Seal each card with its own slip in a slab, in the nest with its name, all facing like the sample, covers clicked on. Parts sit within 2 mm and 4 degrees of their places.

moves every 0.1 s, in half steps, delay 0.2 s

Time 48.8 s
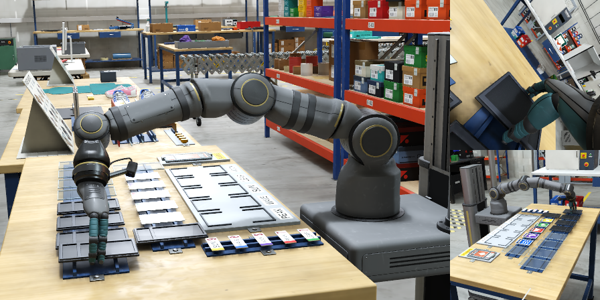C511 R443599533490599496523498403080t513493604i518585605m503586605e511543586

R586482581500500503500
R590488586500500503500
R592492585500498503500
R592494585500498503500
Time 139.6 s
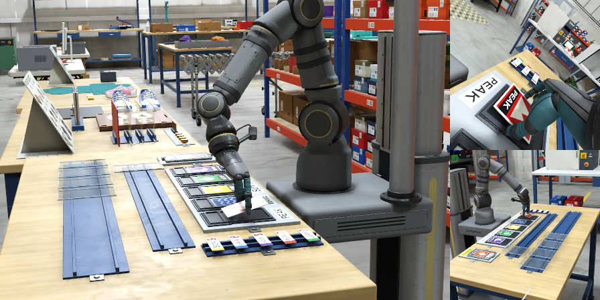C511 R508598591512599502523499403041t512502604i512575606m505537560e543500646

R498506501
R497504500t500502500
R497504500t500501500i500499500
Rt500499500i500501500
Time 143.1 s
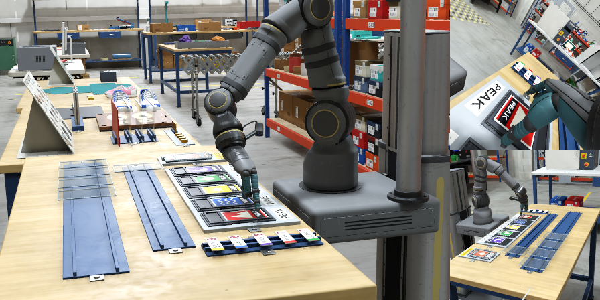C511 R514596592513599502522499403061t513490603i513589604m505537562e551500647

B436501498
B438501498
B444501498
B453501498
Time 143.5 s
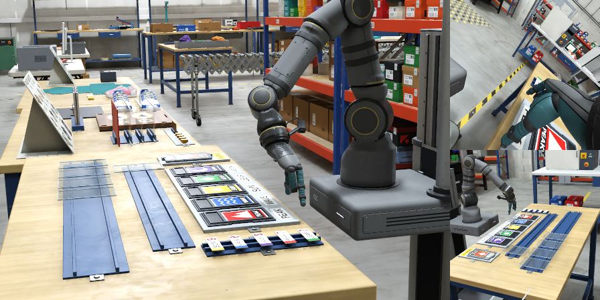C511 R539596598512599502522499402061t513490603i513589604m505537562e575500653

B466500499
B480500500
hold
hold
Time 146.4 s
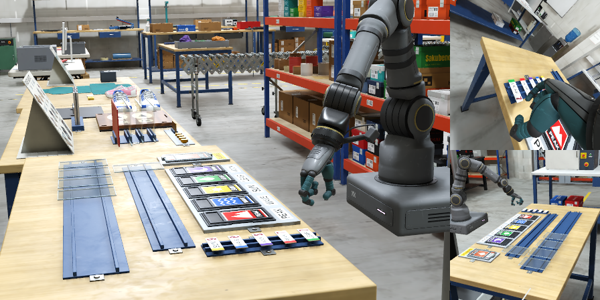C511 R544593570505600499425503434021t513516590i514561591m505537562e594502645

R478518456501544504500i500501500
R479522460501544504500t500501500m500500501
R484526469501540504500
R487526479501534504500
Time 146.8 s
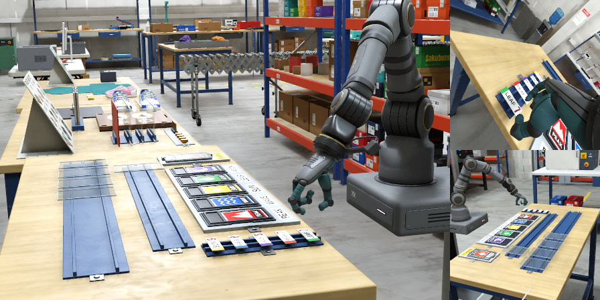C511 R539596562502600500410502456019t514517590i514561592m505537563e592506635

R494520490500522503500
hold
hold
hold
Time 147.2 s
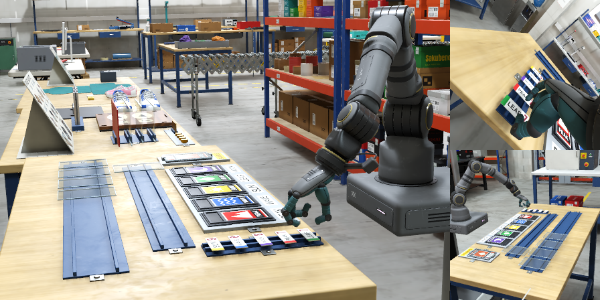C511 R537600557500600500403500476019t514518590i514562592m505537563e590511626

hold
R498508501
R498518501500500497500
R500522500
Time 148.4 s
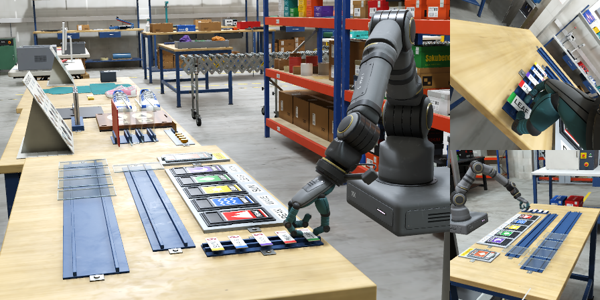C511 R537605557501600500403501477010t515523590i515554592m505537563e590513624

Rm500500499
R498500501i500500499m500500498
Rt500501499i500498499
hold
hold
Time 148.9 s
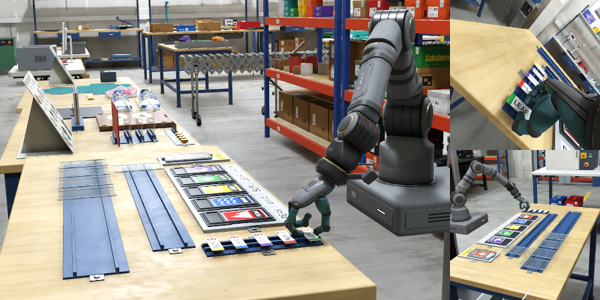C511 R537605557501600500403501477010t514522590i515553592m505537561e590513624

R498492501t500501500
R498486504
R490478516
R480474535
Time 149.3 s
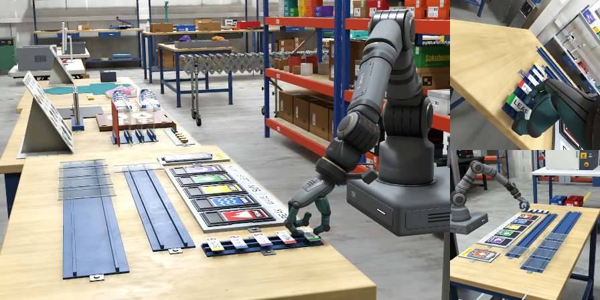C511 R537604557501600500403501477010t514522590i515553592m505536561e590513624

R466474559501500502500
R455476579
R445482595503500500500
R438486609
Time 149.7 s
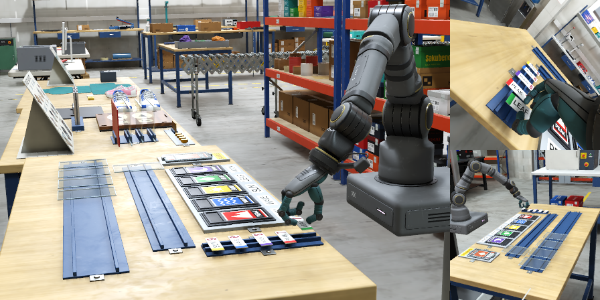C511 R533600563500600500403500477010t514522591i515553592m505536561e590510628

R437488613503500500500
R435490614
R435492614503500500500
R435494614503500500500
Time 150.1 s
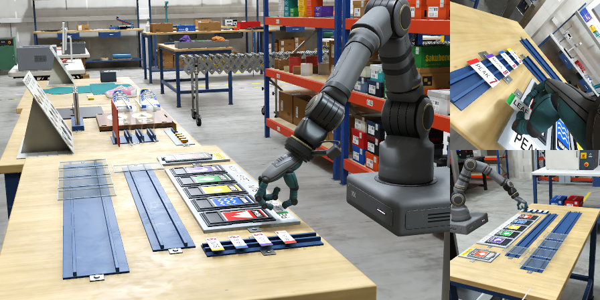C511 R523598582500600502403500477010t514522591i515553592m505536561e590506637

R435496614
R434496613501500502500
R435498614501500502500
R437498613503500500500
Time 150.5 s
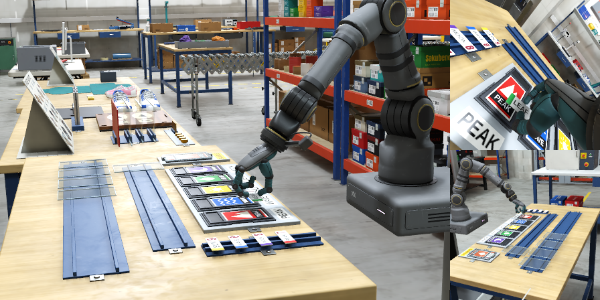C511 R511597602500600503403501477010t514522591i515553592m505536561e589504644

R437500613503500500500
R434500613504500502500
R435502614
R435502614
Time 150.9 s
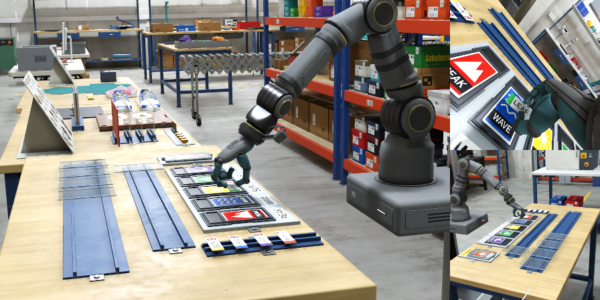C511 R500597621500600504403501477010t514522591i515553592m505536561e585504651

R435504614
R435504614501500502500
R435506614
R438508612503500500500
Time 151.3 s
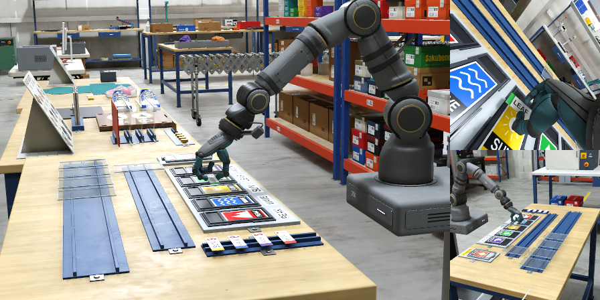C511 R489597641499600505403500477010t514522591i515553592m505536561e578506660

R446510600503500500500
R454512582
R466514559
R479514540501500502500
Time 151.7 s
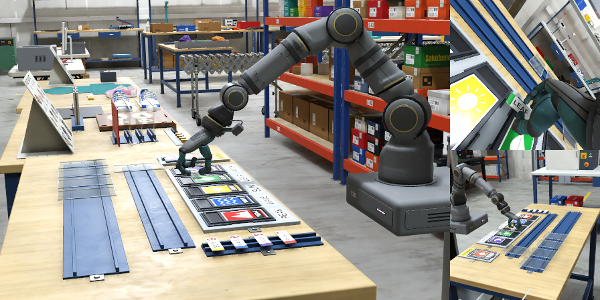C511 R478599660499600506403501477010t514522591i515553592m505536561e572512672

R489510520
hold
hold
R500500500
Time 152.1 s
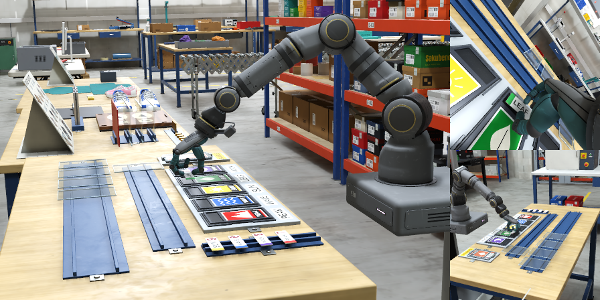C511 R474601666498600507403500477010t514522591i515553592m505536561e568516677

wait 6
R500504497499502498500
R499508496497504500500
R497510497
R499510498
hold
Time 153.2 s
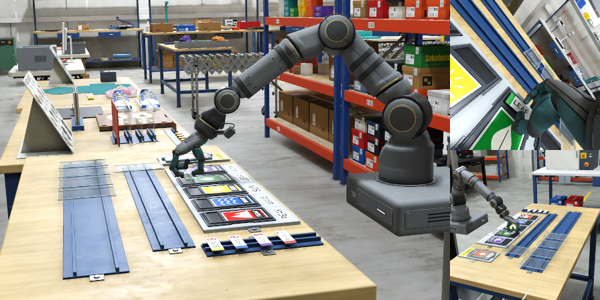C511 R474602666499600506402500478010t514522591i515553592m505536561e568516676

R500506497i500499500
hold
R500504500t500499500i500501500
R500502500t500498500
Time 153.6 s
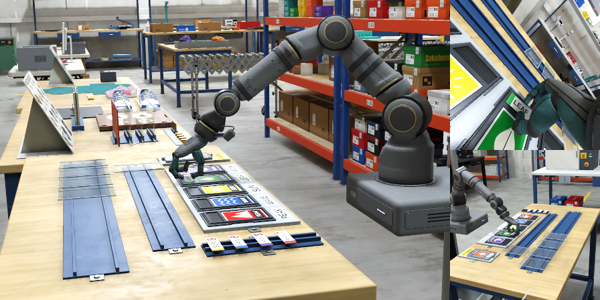C511 R474603666499600506402500479010t514522591i515553592m505536561e567516676

Rt500497500i500503500
R500494500t499494500i499508500m500500501
R500488497t499496500
R502480487
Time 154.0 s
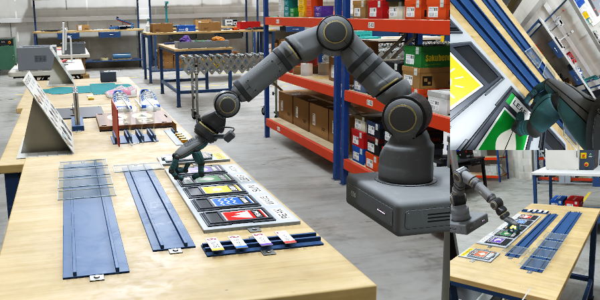C511 R474604666499600506402500479012t514521591i515554592m505536561e567517676

R506478471497500500500m500500501
R514480449496500498500t500501500
R518486429493498498500
R522490415
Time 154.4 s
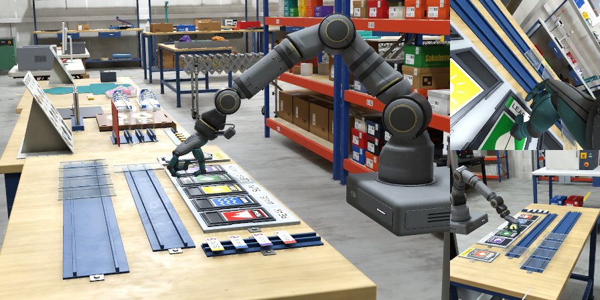C511 R475601664499600506402500479020t513517591i514561592m505536562e568515675

R523496414493498498500
R521502424
R516506439496498498500
R508506464
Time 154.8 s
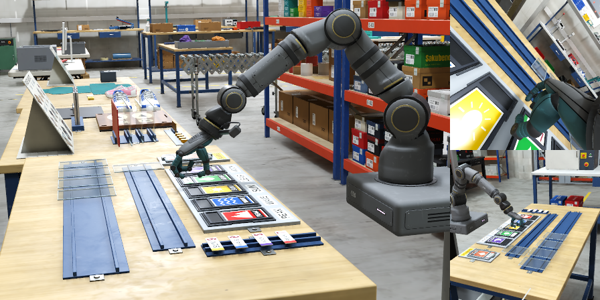C511 R478599650499600502403500478019t513518591i514561592m505536562e570512669

hold
hold
hold
R506492489
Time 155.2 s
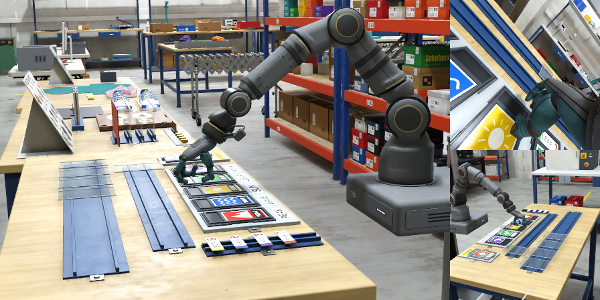C511 R480600642500600501403500477019t513518591i514561592m505536562e570512665

R515484474
R525480452e520484480
R533482434e523482469
R544486414499500498500e529482454
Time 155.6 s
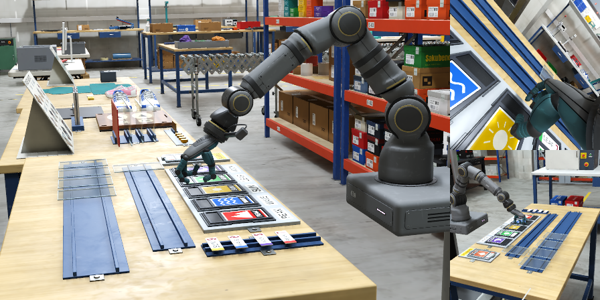C511 R482599639500600501403500477019t513518591i514561592m505536562e571511664

R551488397e534482441
R558492389e534484439
R558494389
R558496389
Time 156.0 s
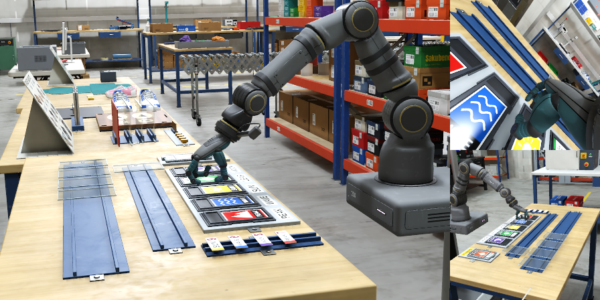C511 R490596624500600500403500477019t513518591i514561592m505536562e576508657

R558496389
R558498386
R558498386
R559500388
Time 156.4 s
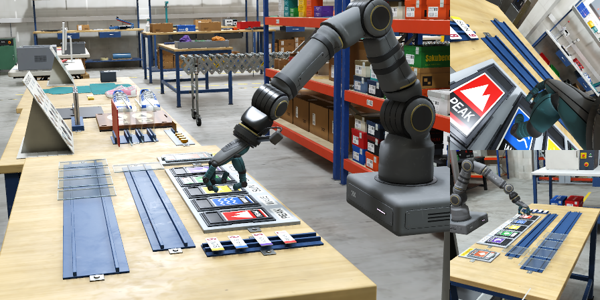C511 R500596604501600500403501477019t513518591i514561592m505536562e581506647

R558502389
R558504389
R558506389
R558508389
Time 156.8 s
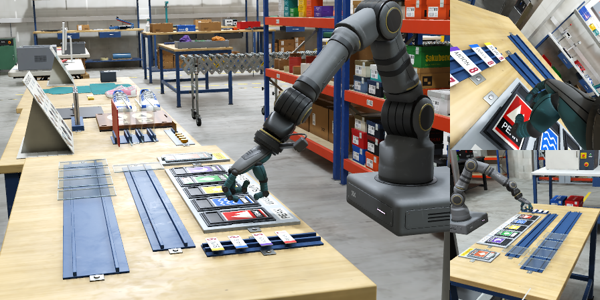C511 R510596584500600500403500477019t513518591i514561592m505536562e585507638

R556510393
R548512406
R541514422
R529516445
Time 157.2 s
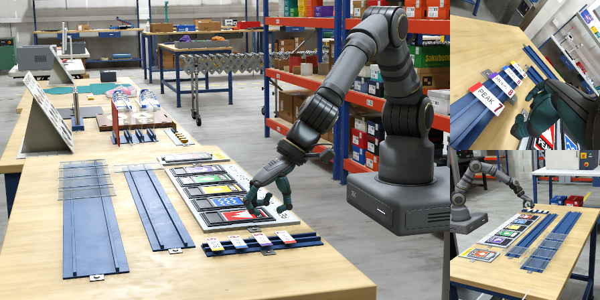C511 R521597565500600500403500477019t513518591i514561592m505536562e587511629

R521516463
R508510482
hold
R498500501
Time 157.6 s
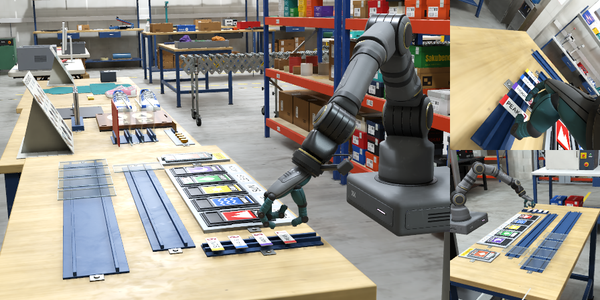C511 R526600555500600500403500477019t513518591i514561592m505536562e587515622

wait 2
R498498501
hold
R498504501
R498514501
R500520500498500501500
R500520500
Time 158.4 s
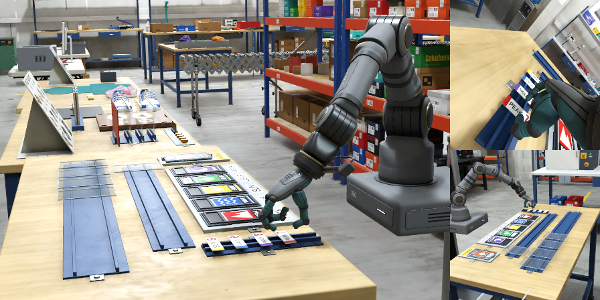C511 R526601554500600500403500477019t513518591i514561592m505536562e587515621

R500514500t501505500i501495500
R498508501
Ri501495500
Ri500495500
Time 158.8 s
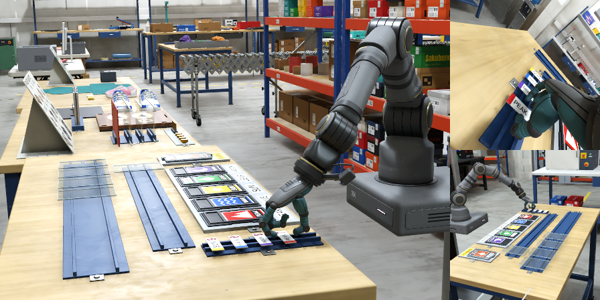C511 R526604554500600500403500477018t514518591i514560592m505536562e587516620

Rt500501500i500495500
R498500504t500502500i500495500
Rt500503500i501495500
Rt500499499i500499499
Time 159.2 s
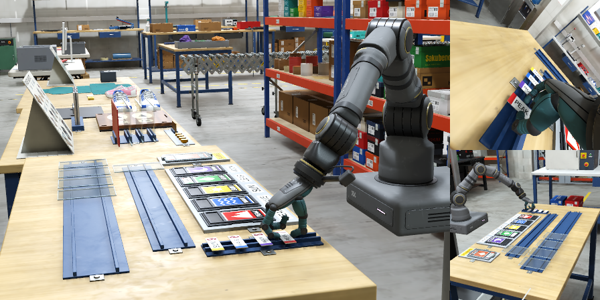C511 R526605554500600500403500477010t514523591i515554592m505536562e587517620

Rm500500499
hold
Rt500501500i500499500m500500498
hold
